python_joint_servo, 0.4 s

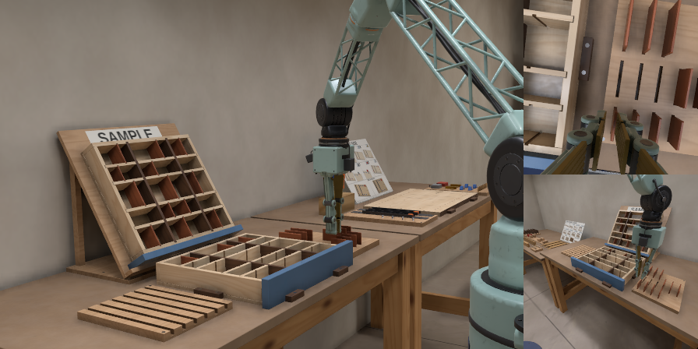R joints 37 45 94 1 40 -39, 705 -496 96, 1 0 -100, 3 -100 0, 16. Torso joints 149. Camera -177 1108 477, 58 -81 -12, -82 -58 -2
arm.servo_j([0.638, 0.792, 1.638, 0.018, 0.704, -0.679])
arm.gripper.move(0.016)
torso.move(0.149)

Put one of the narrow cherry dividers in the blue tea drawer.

arm.servo_j([0.648, 0.794, 1.645, -0.003, 0.706, -0.674])
